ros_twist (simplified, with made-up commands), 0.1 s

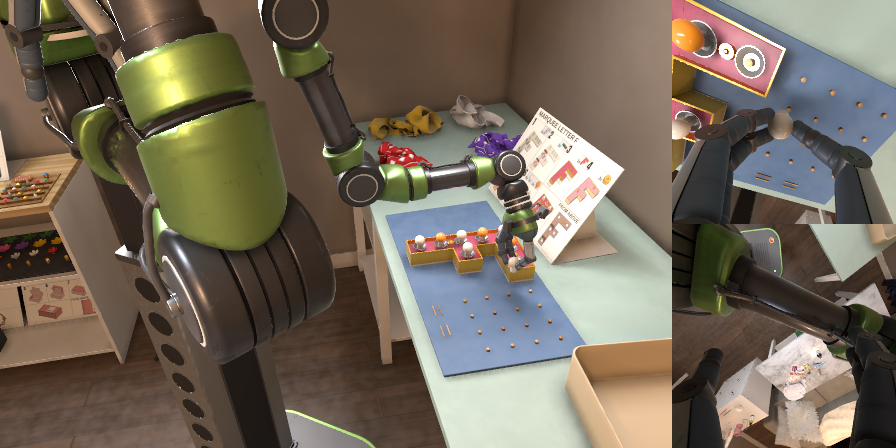R 234 -343 1600, 0 0 -100, 100 0 0, 126, tips 0 -75 146, 12 74 147, -12 74 147. L 484 436 905, -1 0 -100, 78 -62 -1, 14, tips 0 14 144, 12 -18 146, -12 -16 146. Base. Camera 625 -626 1736, -42 71 -56, 89 45 -9

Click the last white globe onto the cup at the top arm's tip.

right_twist: {linear: {x: 0.001, y: 0.005, z: 0.001}, angular: {x: 0.00, y: 0.00, z: 0.00}}
right_gripper: {position: 0.126}
right_thumb: {thumb_x: 0.000, thumb_y: 0.000, thumb_z: 0.000}
right_index: {index_x: 0.000, index_y: 0.000, index_z: 0.000}
right_middle: {middle_x: 0.000, middle_y: 0.000, middle_z: 0.000}
left_twist: {linear: {x: 0.001, y: 0.129, z: 0.003}, angular: {x: 0.00, y: 0.00, z: 0.00}}
left_gripper: {position: 0.000}
left_thumb: {thumb_x: 0.000, thumb_y: 0.000, thumb_z: 0.000}
left_index: {index_x: 0.000, index_y: 0.000, index_z: 0.000}
left_middle: {middle_x: 0.000, middle_y: 0.000, middle_z: 0.000}
cmd_vel: {linear: {x: 0.000, y: 0.000}, angular: {z: 0.00}}
